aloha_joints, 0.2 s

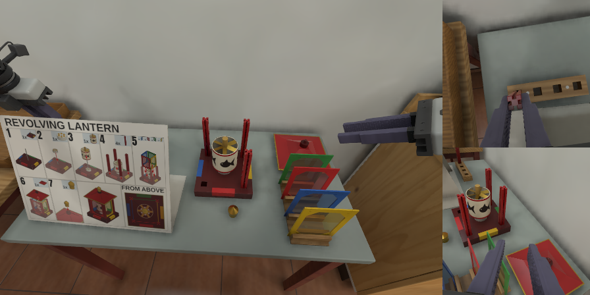R joints 50 89 -52 109 -55 46 -48, 492 -300 241, 50 64 -59, 79 -61 0, 36. L joints 64 48 -34 60 -123 95 -6, 602 497 169, 26 -1 -96, -5 -100 0, 17. Torso joints 302. Base. Head 0 47. Camera 150 0 551, 69 0 -73, 0 -100 0
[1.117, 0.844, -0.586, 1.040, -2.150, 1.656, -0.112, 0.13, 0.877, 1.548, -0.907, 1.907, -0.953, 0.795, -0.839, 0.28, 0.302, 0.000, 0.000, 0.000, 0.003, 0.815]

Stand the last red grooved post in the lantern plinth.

[1.161, 0.838, -0.581, 1.035, -2.160, 1.700, -0.116, 0.06, 0.877, 1.548, -0.907, 1.907, -0.953, 0.795, -0.839, 0.28, 0.302, 0.000, 0.000, 0.000, 0.001, 0.815]
